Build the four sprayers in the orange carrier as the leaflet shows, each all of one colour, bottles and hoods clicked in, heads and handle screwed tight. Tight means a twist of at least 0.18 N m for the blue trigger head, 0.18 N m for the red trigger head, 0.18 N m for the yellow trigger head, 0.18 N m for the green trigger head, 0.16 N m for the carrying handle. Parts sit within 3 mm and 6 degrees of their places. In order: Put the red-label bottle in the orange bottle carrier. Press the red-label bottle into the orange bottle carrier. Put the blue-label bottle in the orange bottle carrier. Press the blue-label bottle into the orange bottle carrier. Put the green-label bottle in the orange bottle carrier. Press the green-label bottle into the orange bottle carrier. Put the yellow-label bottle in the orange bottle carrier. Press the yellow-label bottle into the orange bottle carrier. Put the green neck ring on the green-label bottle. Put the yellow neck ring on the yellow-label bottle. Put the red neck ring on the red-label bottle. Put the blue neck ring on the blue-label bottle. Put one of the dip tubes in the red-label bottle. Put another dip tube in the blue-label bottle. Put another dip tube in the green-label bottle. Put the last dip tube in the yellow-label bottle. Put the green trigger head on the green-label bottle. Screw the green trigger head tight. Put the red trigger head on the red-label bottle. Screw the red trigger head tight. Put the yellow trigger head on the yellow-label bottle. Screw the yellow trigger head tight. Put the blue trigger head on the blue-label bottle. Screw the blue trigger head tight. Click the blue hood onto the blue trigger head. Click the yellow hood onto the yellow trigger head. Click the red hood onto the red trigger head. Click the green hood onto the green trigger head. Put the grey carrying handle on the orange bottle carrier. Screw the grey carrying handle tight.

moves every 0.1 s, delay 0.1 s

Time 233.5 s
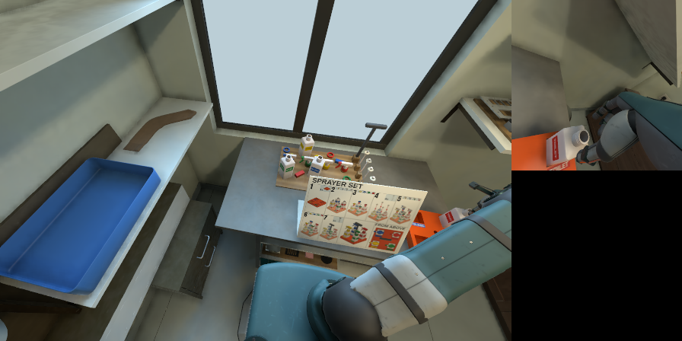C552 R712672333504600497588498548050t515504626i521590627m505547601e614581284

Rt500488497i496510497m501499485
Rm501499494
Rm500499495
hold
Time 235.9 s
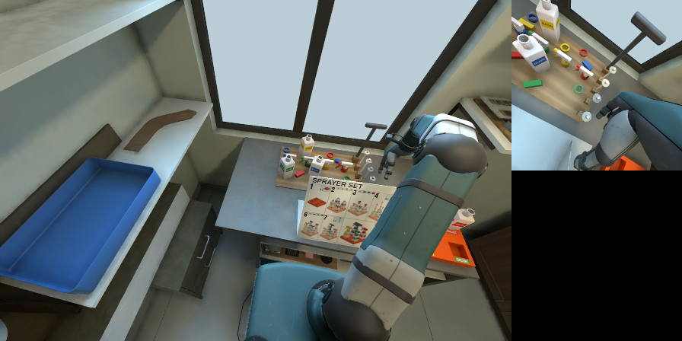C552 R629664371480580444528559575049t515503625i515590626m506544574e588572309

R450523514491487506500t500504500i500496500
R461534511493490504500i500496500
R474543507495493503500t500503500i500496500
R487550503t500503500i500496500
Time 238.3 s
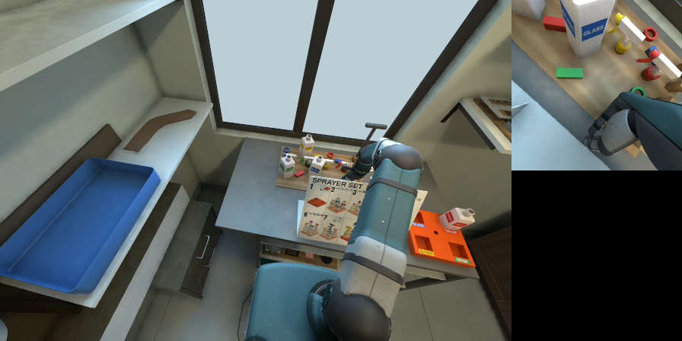C552 R606707368484570431509571570000t515533624i517551625m506544574e583593324

R496506486t500506500
R495508483t500505500
R495509484501501500500t500506500
R497510489t500503499i500498499
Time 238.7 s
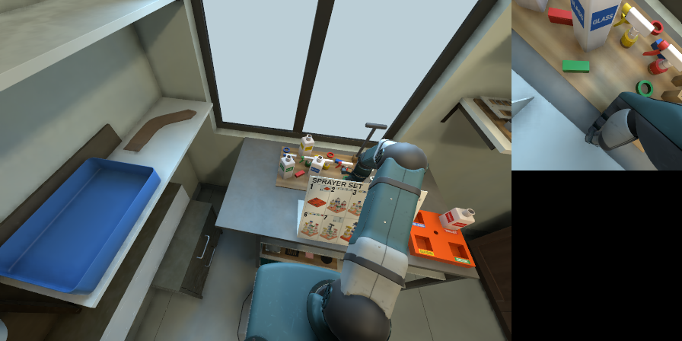C552 R604710363483570431510571570000t515538625i517551625m506544574e583591323

R499510495t500505498i501495498m500500498
R499507495m500500497
R498503491500501500500m500500497
R498501487m500500497
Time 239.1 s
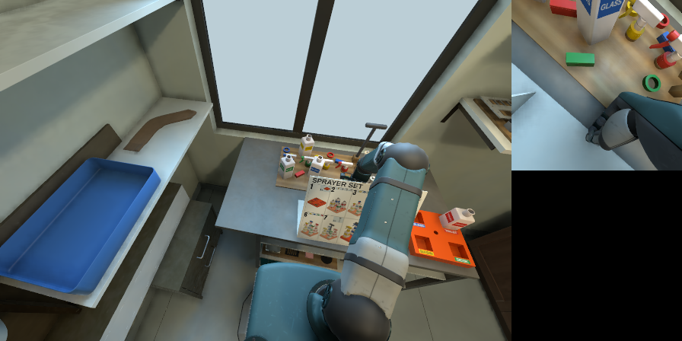C552 R604713360483571432511570570000t515540624i517551625m506544572e584591322

R498500486500501500500
R497500485m500500498
R497500486500501500500
R498500486t500504499
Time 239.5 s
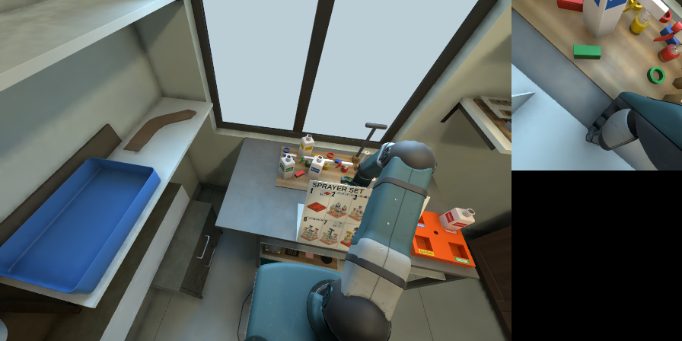C552 R602714354482571432512570570000t515540624i517551625m506544569e584587321

R498500487499502500500
R498500491
R499500496t500503499
Ri500496499
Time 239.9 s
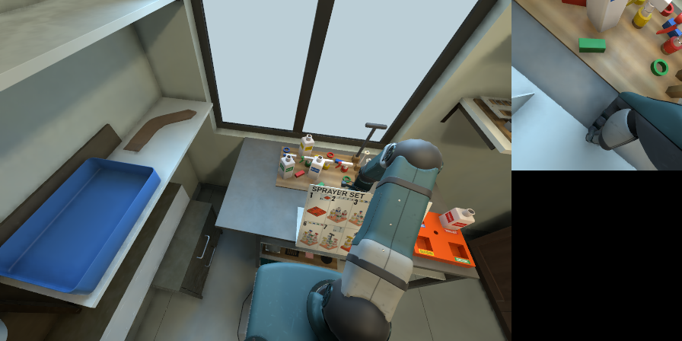C552 R602713350481571432513571569000t515540624i517551625m506544568e585585319

hold
Ri501496499
R501495504500499500500i501497499
R502488510
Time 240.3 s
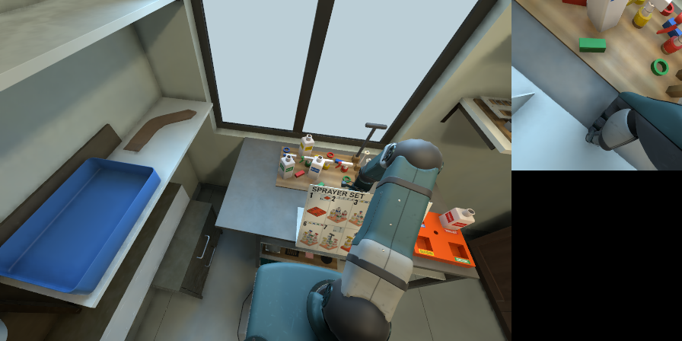C552 R602713349481570432513571569000t515539625i517551625m506544568e585585319

R503483515500499500500
R504483517500499500500
R504488513t500503498
hold
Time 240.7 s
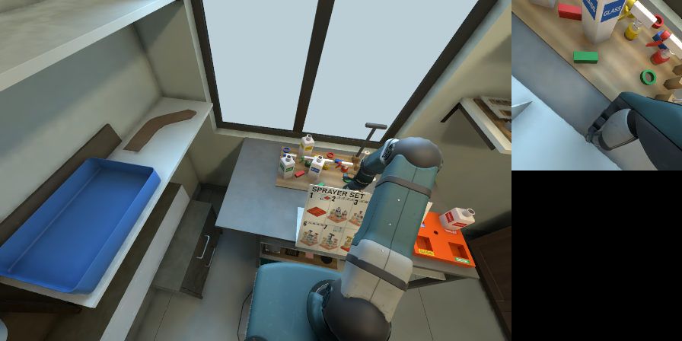C552 R603707356482571432512571570000t515539624i517551625m506544568e584584319

hold
hold
R500488500
R500477501501499500500
